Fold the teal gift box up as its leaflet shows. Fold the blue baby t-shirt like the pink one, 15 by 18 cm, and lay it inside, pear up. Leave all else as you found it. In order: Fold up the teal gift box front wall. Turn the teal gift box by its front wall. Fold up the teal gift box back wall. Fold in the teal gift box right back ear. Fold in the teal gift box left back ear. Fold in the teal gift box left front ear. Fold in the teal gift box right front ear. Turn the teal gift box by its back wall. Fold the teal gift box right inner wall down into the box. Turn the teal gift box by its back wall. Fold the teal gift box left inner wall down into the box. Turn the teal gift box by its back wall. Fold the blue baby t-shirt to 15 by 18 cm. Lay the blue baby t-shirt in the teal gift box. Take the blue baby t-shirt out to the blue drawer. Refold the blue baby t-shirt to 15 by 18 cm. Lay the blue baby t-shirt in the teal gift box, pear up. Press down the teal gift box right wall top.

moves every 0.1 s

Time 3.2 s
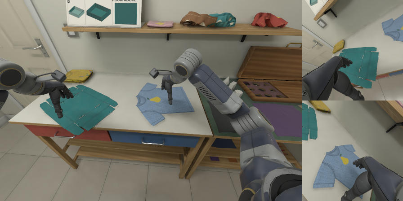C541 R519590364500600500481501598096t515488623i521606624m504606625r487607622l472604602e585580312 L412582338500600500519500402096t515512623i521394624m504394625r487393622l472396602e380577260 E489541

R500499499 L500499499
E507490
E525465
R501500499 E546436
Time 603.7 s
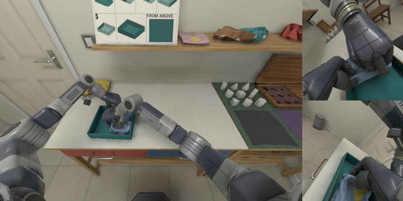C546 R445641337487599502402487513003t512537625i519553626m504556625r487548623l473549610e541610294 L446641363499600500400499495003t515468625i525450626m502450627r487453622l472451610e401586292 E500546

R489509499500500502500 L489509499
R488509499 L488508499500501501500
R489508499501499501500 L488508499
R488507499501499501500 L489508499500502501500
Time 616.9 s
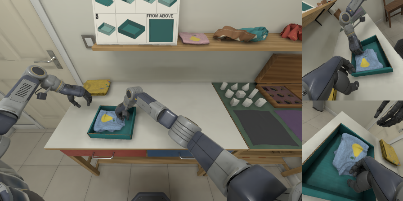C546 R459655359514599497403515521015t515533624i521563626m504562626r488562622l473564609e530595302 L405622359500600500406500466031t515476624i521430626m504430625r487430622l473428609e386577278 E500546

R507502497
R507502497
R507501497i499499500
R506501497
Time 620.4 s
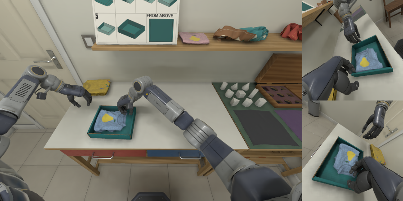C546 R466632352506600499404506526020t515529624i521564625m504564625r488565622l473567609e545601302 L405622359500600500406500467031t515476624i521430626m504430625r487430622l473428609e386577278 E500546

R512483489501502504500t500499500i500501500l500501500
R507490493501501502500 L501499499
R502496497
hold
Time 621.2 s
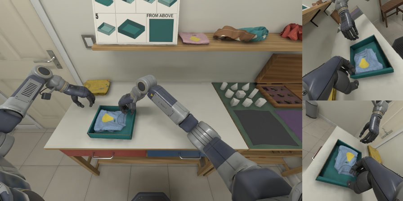C546 R469628350503600500404503528021t515529624i521565625m504565625r488565622l473568609e549603301 L409625360497600500404497473025t515472624i521434625m504431625r487432622l473430609e387577280 E500546

L522510503499510504500t500494499i500504499m500503499r500503500l500503500
L522512503499510504500t500500501i500501500m500502500r500502500l500502500
L521513503499511504500t500499500m499500500r500503500l500503500
L519515502500510503500t501493498i500504499m500502500
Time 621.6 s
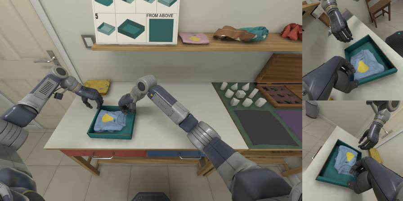C546 R469628350503600499404503528021t515529624i521565625m504565625r488565622l473568609e549603301 L418630362491600499401491489022t515471624i521435625m504433625r487435622l473433609e392578286 E500546

L517516502500508502500t500497500i500503500m500504500r500503500l500503500
L514518502500506502500e511502510
L512519501500505501500i500501501m500504501r500502500l500502500
L510518501500504500500t500498500i500501500m500501500
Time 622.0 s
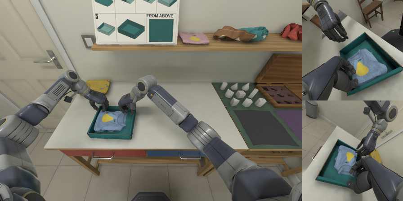C546 R469628350503600500404503528021t515529624i521565625m504565625r488565622l473568609e549603301 L424639363489599499401489498015t515468624i521438625m504437625r487438622l473436609e396580290 E500546

L509517501500503500500t501490497i500505498m500502499l500501500
L506512500t500498500i500502500m500501500
L503508499501501500500t500494498i500504499m500503499
L501505499t501489496i499506498m500504499
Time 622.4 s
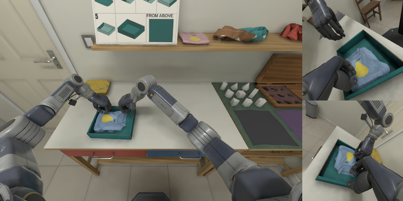C546 R469629350503600499404503528021t515529624i521565625m504565625r488565622l473568609e549603301 L425644364489599500401489501005t516461622i521442624m504440624r487438622l473436609e399583292 E500546

L501505498t499505502i500498501m500500501
L501505498t499509503i500495502m500498501
L501506499
L501506499
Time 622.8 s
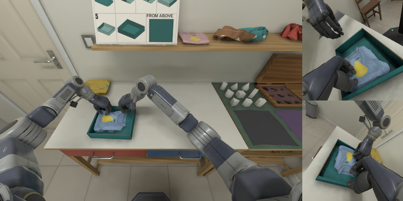C546 R469629350503600499404503528021t515529624i521565625m504565625r488565622l473568609e549603301 L426647364490599500401490501013t515467624i521439625m504439625r487438622l473436609e400584292 E500546

L501505499500500500500t500501500
L501505499
L501505499
L501506498
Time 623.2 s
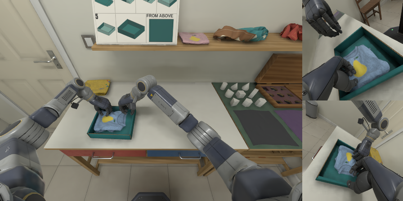C546 R469629350503600499404503528021t515529624i521565625m504565625r488565622l473568609e549603301 L425650364490599500401490501013t515467624i521439625m504439625r487438622l473436609e401586292 E500546

L501505498
L501503499
hold
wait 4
L500499498
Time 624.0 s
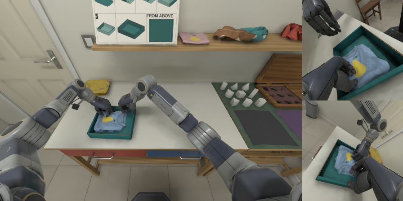C546 R468629350503600499404503528021t515529624i521565625m504565625r488565622l473568609e549603301 L425651364490599500401490501013t515467624i521439625m504439625r487438622l473436609e401586292 E500546

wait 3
Lt500501501
hold
hold
Lt500501500
hold
hold
L501500499
L502501499
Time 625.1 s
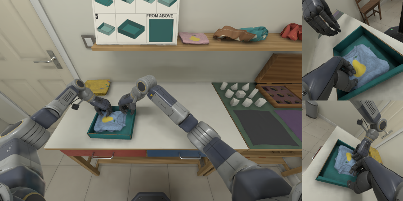C546 R468629350503600499404503528021t515529624i521565625m504565625r488565622l473568609e549603301 L425652364490599500401490501013t515467625i521439625m504439625r487438622l473436609e401586292 E500546

L503501499
L503501499
L503502499t500501500
hold
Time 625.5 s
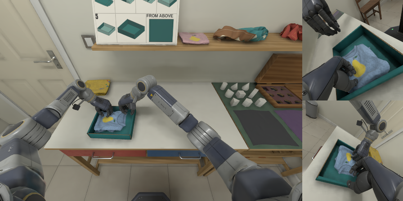C546 R469629350503600500404503528021t515529624i521565625m504565625r488565622l473568609e549603301 L426653364490599500401490501014t515468625i521440625m504439625r487438622l473436609e402587292 E500546

hold
hold
L501497499
L501493498i501498500
L501491498
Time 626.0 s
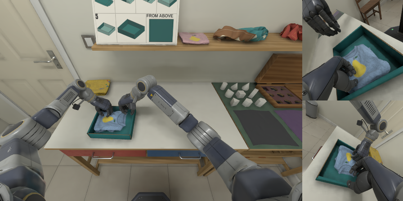C546 R469629350503600499404503528021t515529624i521565625m504565625r488565622l473568609e549603301 L426651363490599500401490501014t515468625i521439625m504439625r487438622l473436609e401587292 E500546

L501491499t500499499
L501491499t500499500i499500500
L501491499i499501500
L501491499e499493502
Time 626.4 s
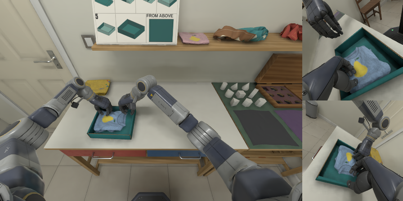C546 R469629350503600499404503528021t515529624i521565625m504565625r488565622l473568609e549603301 L426648364490599500401490501014t515468624i521438625m504439625r487438622l473436609e400585292 E500546

L501491499
L501491498
L502490498
L501486499
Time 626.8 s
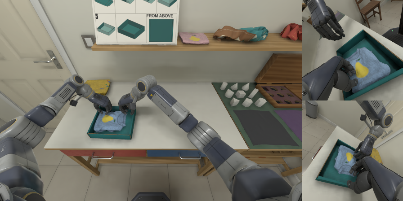C546 R469629350503600499404503528021t515529624i521565625m504565625r488565622l473568609e549603301 L426644363490599500401490501013t515467625i521439625m504439625r487438622l473436609e399583292 E500546

L500482499
L498480498500499500500
L495480497500498500500t500502500i500498500m500498500r500498500l500498500
L492481496500496499500
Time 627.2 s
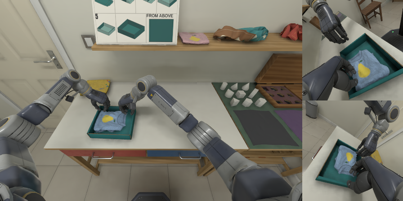C546 R469629350503600499404503528021t515529624i521565625m504565625r488565622l473568609e549603301 L425636363490599500401490499014t515468625i521439625m504438625r487438622l473436609e397580291 E500546

L488482495500494499500t500503500i500497500m500497500r500497500l500497500
L486483495500493499500
L485485495500492498500t500503500i500497500m500497500r500498500l500497500e490493492
L486486495500493498500l500498500
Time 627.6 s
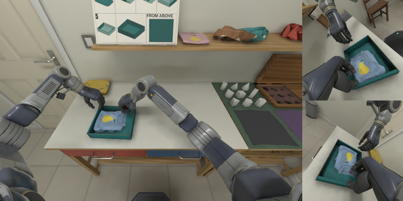C546 R469628350503600499404503528021t515529624i521565625m504565625r488565622l473568609e549603301 L419629362492600499401492489020t515471625i521436625m504435625r487435622l473433609e392578287 E500546

L487487495500494499500r500499500
L493492496
L498497498500499500500
hold
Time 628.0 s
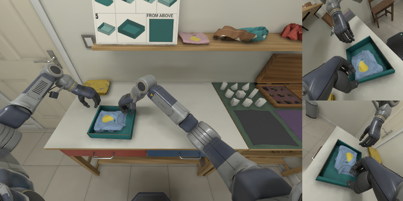C546 R469628350503600500404503528021t515529624i521565625m504565625r488565622l473568609e549603301 L415626360493600499402493483023t515472625i521434625m504434625r487434622l473431609e390577284 E500546

hold
L498504494500503499500t500502500i500499500m500499500r500498500l500499500
L494509489501506498500t500503500i500497500m500497500r500497500l500497500
L492511487501508498500
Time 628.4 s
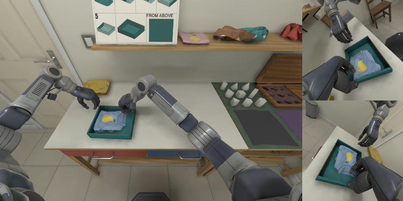C546 R469628350503600499404503528021t515529624i521565625m504565625r488565622l473568609e549603301 L413628358495600499401495488026t515474625i521433625m504433625r487432622l473430609e389578283 E500546

L492511488500508498500t500503500i500496500m500497500r500497500l500496500
L492513488500508497500l500498500
L493514488500509497500t500502500m500498500r500498500l500498500
L495514490500507498500
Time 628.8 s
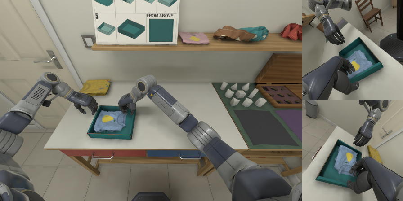C546 R469628350503600499404503528021t515529624i521565625m504565625r488565622l473568609e549603301 L410634354499600500400499501032t514476625i521429625m504430625r487429622l473427609e389581282 E500546

L497515493500504499500
L498516495
L500514497
L501508498
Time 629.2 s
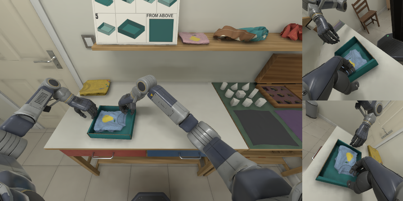C546 R469628350503600499404503528021t515529624i521565625m504565625r488565622l473568609e549603301 L409641352500600500400500504033t514477625i521429625m504429625r487429622l473426609e391585281 E500546

L501502499
hold
hold
L501501499e501496503
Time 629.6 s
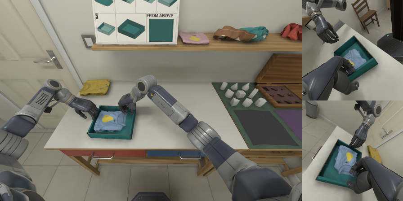C546 R469628350503600499404503528021t515529624i521565625m504565625r488565622l473568609e549603301 L409642352500600500400500504033t514477625i521429625m504429625r487429622l473426609e391585281 E500546

L501503499
L501504499
L500505499
L499507499
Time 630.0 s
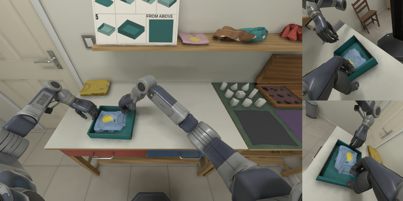C546 R468629350503600500404503528021t515529624i521565625m504565625r488565622l473568609e549603301 L408643352501600500400501504033t514477625i521429625m504429625r487429622l473426609e391585282 E500546

L499509499i500499501
L499511499
L498514499m500499501
L497516499i500498501
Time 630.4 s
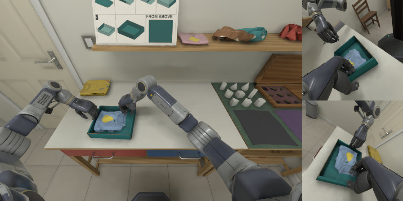C546 R468629351503600500404503528021t515529624i521565625m504565625r488565622l473568609e549603302 L408644353502600500400502504032t514477625i521430625m504430625r487429622l473426609e391585284 E500546

L497518499
L496520499i500497502
L496522499m500498502
Li500496502m500497502
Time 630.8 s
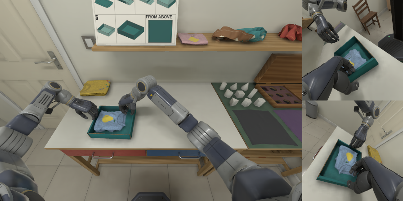C546 R468629351503600500404503528021t515529624i521565625m504565625r488565622l473568609e548603302 L408644354504600501400504504031t514477625i521431624m504431624r487429622l473426609e391585285 E500546

Li500495502
hold
Li500494503m499496502
hold
Li500493503m499495503
hold
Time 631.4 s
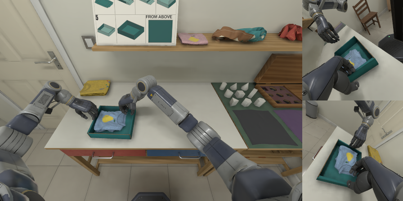C546 R468629351503600500404503528021t515529624i521565625m504565625r488565622l473568609e548603302 L408643354504600501400504504032t514477625i521430625m504429625r487429622l473426609e392585286 E500546

L497519498
L498515498i500493502
L499512498i501493501m500496501
L500508498
